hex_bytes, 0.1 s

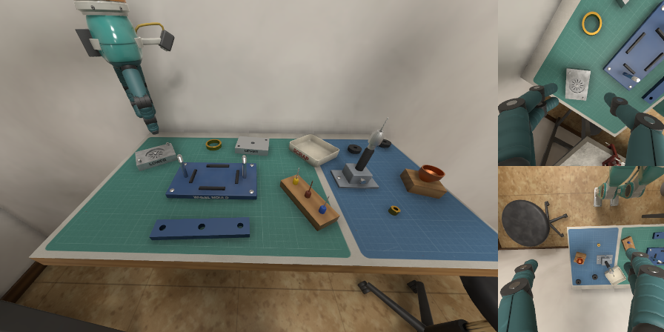R 320 -26 109, 0 100 0, -100 0 0, 126, tips 0 -75 146, 12 74 147, -12 74 147. L -198 135 311, -1 100 1, 55 1 -83, 69, tips 0 44 146, 12 -42 147, -12 -42 147. Base. Head 0 40. Camera 240, 0 64 76, 100 0 0

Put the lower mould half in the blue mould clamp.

8008008008008008000008008008008008008008008008007CF7E588C7FB7FF83C715800800800800800800800800800800800800800800
